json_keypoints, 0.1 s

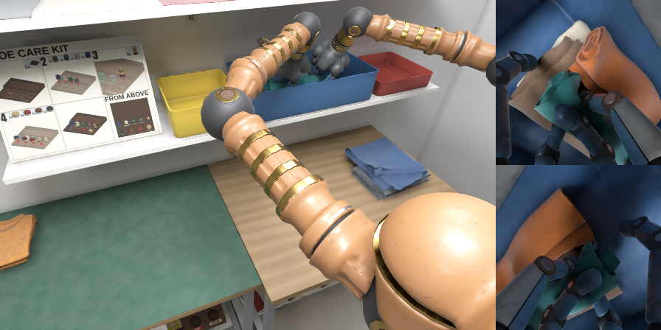R 944 -109 420, 55 6 -83, -83 -2 -56, 12, tips 0 -12 180, 90 0 179, -1 19 183, 23 0 136. L 940 34 421, 55 -4 -83, 83 2 55, 16, tips 0 13 180, 90 0 179, 0 -22 185, 24 -1 136. Base. Camera -23 512 920, 72 -27 -64, -34 -94 1
{"right": {"points": [877.1, -116.6, 519.5, 956.8, -108.5, 428.8, 930.4, -109.2, 411.1], "thumb": [0.0, -12.0, 180.0], "index": [89.7, -0.2, 179.2], "middle": [-0.8, 19.4, 182.8], "ring": [23.1, 0.0, 136.1]}, "left": {"points": [873.4, 38.7, 520.5, 954.7, 34.5, 430.5, 925.0, 33.8, 410.8], "thumb": [0.0, 12.8, 180.0], "index": [90.4, 0.0, 179.3], "middle": [0.2, -22.5, 184.8], "ring": [23.9, -0.8, 135.7]}, "base": [0.0, 0.0, 0.000]}

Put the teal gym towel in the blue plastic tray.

{"right": {"points": [879.3, -117.6, 517.1, 952.9, -109.2, 422.2, 936.0, -109.6, 411.3], "thumb": [0.0, -5.2, 176.5], "index": [89.3, -0.2, 179.3], "middle": [0.1, 4.9, 176.2], "ring": [22.4, -0.2, 137.6]}, "left": {"points": [874.3, 37.8, 519.6, 949.0, 33.5, 425.2, 931.9, 33.1, 413.9], "thumb": [0.0, 5.3, 176.2], "index": [90.8, 0.0, 179.3], "middle": [0.4, -8.1, 178.5], "ring": [22.6, 0.1, 137.8]}}
